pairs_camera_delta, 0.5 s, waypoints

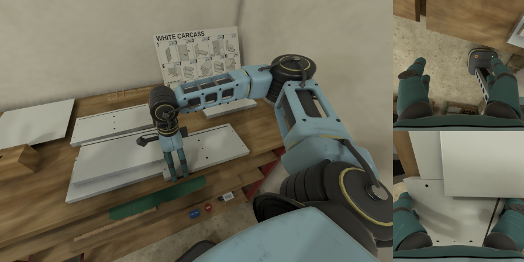R -79 88 513, 0 69 72, -35 -68 65, 112, tips 18 -84 120, 19 85 120, -19 85 120, -19 -84 120. L -528 144 140, 0 69 72, 82 -41 40, 112, tips 19 66 131, 19 -66 131, -19 -66 131, -19 66 131. Base. Head -35 46. Camera 438, 0 -69 -72

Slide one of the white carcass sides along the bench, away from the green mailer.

R: position x=+64 y=-14 z=+16 rotation rx=-0.2 ry=-0.1 rz=-0.2 thumb thumb_x=+0 thumb_y=+4 thumb_z=+2 index index_x=+0 index_y=-7 index_z=+5 middle middle_x=+0 middle_y=-7 middle_z=+4 ring ring_x=+0 ring_y=+6 ring_z=+4 | L: position x=-1 y=+1 z=+0 rotation rx=+0.0 ry=+0.1 rz=-0.1 | base forward=+0 left=+0 turn_left=+0.1
